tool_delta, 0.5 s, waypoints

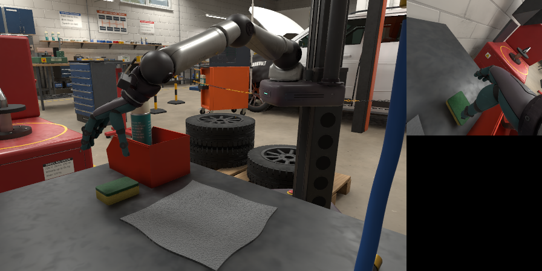R -243 210 669, -11 99 -8, -97 -9 22, 96, tips 15 -9 124, 21 102 125, 4 103 126, -12 103 122, -28 102 104. Camera 346, 0 26 97, 100 0 0

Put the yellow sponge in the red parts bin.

R493494560500500500499t500500500i500500500m500500500r500500500l499500500
